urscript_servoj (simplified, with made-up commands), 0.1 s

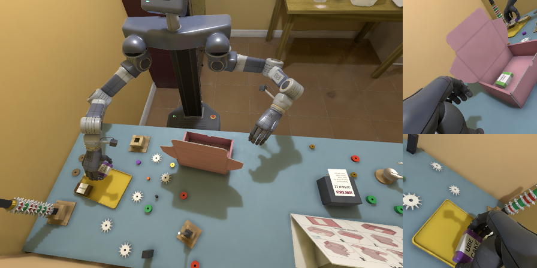R joints 40 75 -58 73 42 -84 35, 647 -301 849, 1 0 -100, 96 -27 1, 63, tips 15 7 124, 21 85 125, 4 84 125, -13 84 122, -27 82 109. L joints 87 79 -64 87 113 -72 -41, 478 390 913, 25 -19 -95, -75 59 -31, 62, tips 15 -8 124, 21 -85 126, 4 -85 125, -13 -85 122, -28 -88 109. Torso joints 389. Base. Camera 885 208 1641, -49 -8 -87, -6 100 -6
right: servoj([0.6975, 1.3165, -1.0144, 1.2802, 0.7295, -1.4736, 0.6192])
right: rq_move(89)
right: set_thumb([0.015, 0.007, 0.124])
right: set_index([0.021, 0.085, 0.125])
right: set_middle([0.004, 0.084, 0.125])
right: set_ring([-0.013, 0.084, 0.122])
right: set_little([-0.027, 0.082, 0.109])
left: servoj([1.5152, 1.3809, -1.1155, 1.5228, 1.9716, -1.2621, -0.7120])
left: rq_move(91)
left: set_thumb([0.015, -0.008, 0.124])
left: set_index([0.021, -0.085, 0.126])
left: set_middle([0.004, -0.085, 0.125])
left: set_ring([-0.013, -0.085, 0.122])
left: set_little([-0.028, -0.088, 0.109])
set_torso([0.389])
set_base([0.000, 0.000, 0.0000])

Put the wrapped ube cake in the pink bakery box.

right: servoj([0.7207, 1.3303, -0.9938, 1.4654, 0.8379, -1.5628, 0.5795])
right: rq_move(129)
right: set_thumb([0.015, 0.013, 0.124])
right: set_index([0.021, 0.082, 0.125])
right: set_middle([0.004, 0.083, 0.125])
right: set_ring([-0.012, 0.083, 0.122])
left: servoj([1.5146, 1.3828, -1.1145, 1.5221, 1.9724, -1.2627, -0.7110])
left: set_little([-0.028, -0.087, 0.109])
set_torso([0.388])
